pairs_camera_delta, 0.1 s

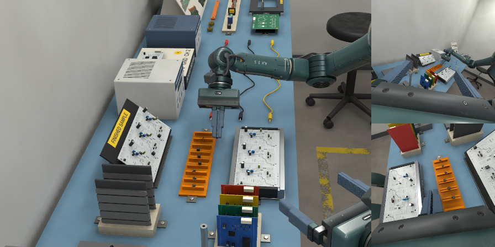R 85 27 1431, -7 98 -18, -99 -4 15, 2. L 208 112 843, -49 -39 78, 87 -30 39, 110. Base. Camera 881, -5 -84 -54

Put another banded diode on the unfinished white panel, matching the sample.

R: position x=+35 y=+17 z=-37 rotation rx=-0.3 ry=+0.0 rz=-0.3 grip=-2 | L: position x=+0 y=+0 z=+0
